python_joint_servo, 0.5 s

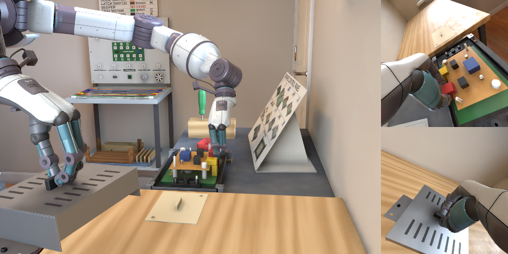R joints 78 97 -68 119 55 -52 57, 580 -579 202, 7 -1 -100, 94 -34 7, 4, tips 21 48 153, 33 71 154, 9 72 153. L joints 100 33 -100 75 113 -52 -56, 777 72 36, 0 7 -100, -5 100 7, 10, tips 21 -37 153, 23 -80 154, 9 -56 79. Torso joints 503. Base. Camera 910 -1204 448, -16 95 -25, 99 16 -2
right.servo_j([1.362, 1.694, -1.192, 2.073, 0.962, -0.906, 1.001])
right.gripper.move(0.004)
right.move_thumb(0.021, 0.048, 0.153)
right.move_index(0.033, 0.071, 0.154)
right.move_middle(0.009, 0.072, 0.153)
left.servo_j([1.744, 0.570, -1.739, 1.316, 1.980, -0.903, -0.981])
left.gripper.move(0.010)
left.move_thumb(0.021, -0.037, 0.153)
left.move_index(0.023, -0.080, 0.154)
left.move_middle(0.009, -0.056, 0.079)
torso.move(0.503)
base.move(0.000, 0.000, 0.000)

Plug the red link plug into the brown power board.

right.servo_j([1.363, 1.692, -1.191, 2.071, 0.964, -0.907, 0.999])
right.gripper.move(0.000)
right.move_thumb(0.025, 0.077, 0.141)
right.move_index(0.030, 0.055, 0.147)
right.move_middle(0.008, 0.060, 0.147)
left.servo_j([1.691, 0.591, -1.694, 1.292, 2.061, -0.882, -1.084])
left.gripper.move(0.000)
left.move_thumb(0.024, -0.059, 0.146)
left.move_index(0.026, -0.062, 0.148)
left.move_middle(0.009, -0.055, 0.079)
